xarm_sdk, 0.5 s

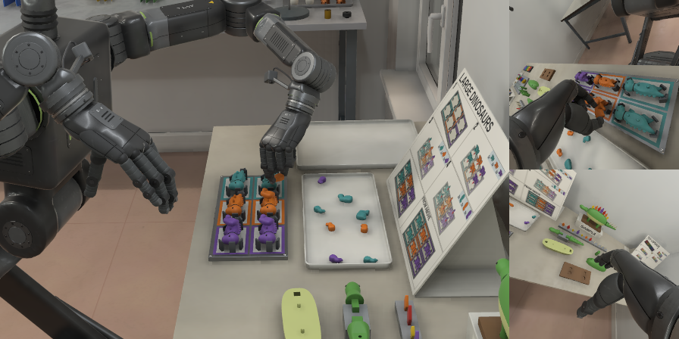R 357 -398 312, 0 0 -100, 100 0 0, 96, tips 15 -12 123, 21 106 124, 4 106 125, -13 107 122, -28 104 102. L 438 134 75, 1 1 -100, 46 89 1, 12, tips 16 -28 124, 15 -65 126, 7 -44 71, -10 -40 63, -22 -40 57. Base. Camera 779 -1266 827, -24 86 -46, 97 25 -4
right.set_servo_cartesian([356.8, -398.0, 311.7, -179.9, -0.1, 90.0])
right.set_gripper_position(850)
right.move_thumb(15.0, -12.0, 123.1)
right.move_index(21.1, 105.6, 124.2)
right.move_middle(4.0, 106.3, 125.3)
right.move_ring(-12.5, 106.7, 121.6)
right.move_little(-28.1, 104.4, 102.2)
left.set_servo_cartesian([438.4, 133.8, 75.4, 179.3, 0.1, 152.6])
left.set_gripper_position(103)
left.move_thumb(16.1, -27.7, 124.3)
left.move_index(15.0, -64.8, 125.5)
left.move_middle(6.6, -43.9, 70.7)
left.move_ring(-9.6, -40.3, 62.8)
left.move_little(-21.6, -40.0, 56.5)
base.move(0.0, 0.0, 0.0)

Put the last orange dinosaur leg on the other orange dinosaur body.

right.set_servo_cartesian([356.9, -398.6, 311.6, -179.9, -0.2, 90.0])
left.set_servo_cartesian([371.4, 94.1, 75.2, 178.9, -0.8, 95.8])
left.set_gripper_position(0)
left.move_thumb(15.1, -31.7, 123.3)
left.move_index(15.4, -60.8, 124.6)
left.move_middle(6.5, -43.7, 71.3)
left.move_ring(-9.7, -40.4, 62.7)
left.move_little(-21.4, -39.5, 56.9)
base.move(0.0, -0.1, 0.0)
